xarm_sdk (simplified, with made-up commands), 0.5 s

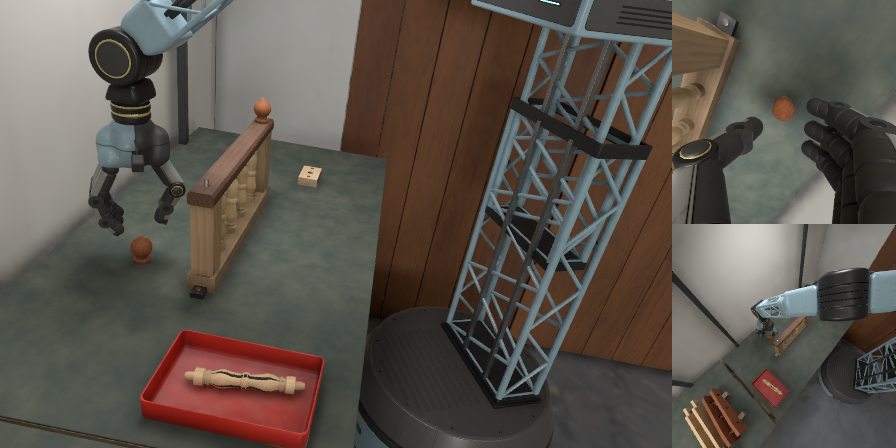R 851 107 101, 0 -1 -100, 100 8 0, 51, tips 0 -38 176, 30 35 178, 0 36 178, -30 35 178. Camera 772 954 571, -28 -83 -49, -96 25 13
arm.set_servo_cartesian([851.0, 107.4, 101.3, -179.8, 0.3, 94.8])
arm.set_gripper_position(282)
arm.move_thumb(0.0, -38.2, 176.0)
arm.move_index(30.3, 35.0, 178.1)
arm.move_middle(0.0, 35.7, 178.1)
arm.move_ring(-30.3, 35.3, 178.2)

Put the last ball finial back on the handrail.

arm.set_servo_cartesian([850.5, 107.3, 90.0, -180.2, 0.2, 94.6])
arm.set_gripper_position(284)
arm.move_thumb(0.0, -38.1, 176.0)
arm.move_index(30.3, 34.5, 177.4)
arm.move_middle(0.0, 35.9, 178.0)
arm.move_ring(-30.3, 35.3, 177.6)
